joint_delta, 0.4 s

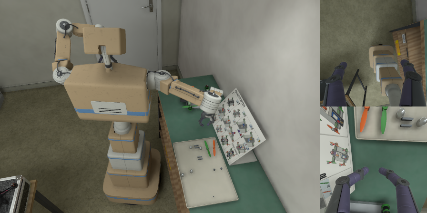R joints 86 125 -117 113 -61 -9 -28, 43 -582 75, 0 0 -100, -23 97 0, 23, tips 0 -20 146, 0 20 147. L joints 124 12 -118 100 -65 29 -94, 383 144 280, 0 0 -100, 0 -100 0, 126, tips 0 75 146, 0 -74 147. Torso joints 622. Base. Camera -874 -354 1293, 66 6 -75, 8 -100 -1

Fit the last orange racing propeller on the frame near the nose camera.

R506619457385547554484500i500500500 L500499500498500501499500 B500500500
